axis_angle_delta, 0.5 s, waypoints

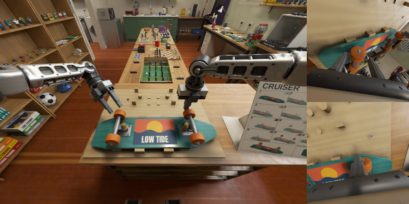R 453 -160 103, 0 0 -100, 0 -100 0, 0. L 445 182 109, -48 -56 -67, -1 -77 64, 63. Base. Head 0 45. Camera 121 0 472, 71 0 -71, 0 -100 0

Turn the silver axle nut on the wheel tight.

right position: 0.0 -1.5 -0.4; rotation: 0.87 -0.45 -0.22 0.2
left position: 0.0 0.0 0.0
base: 0.0 0.0 0.0
head: -0.1 -0.1
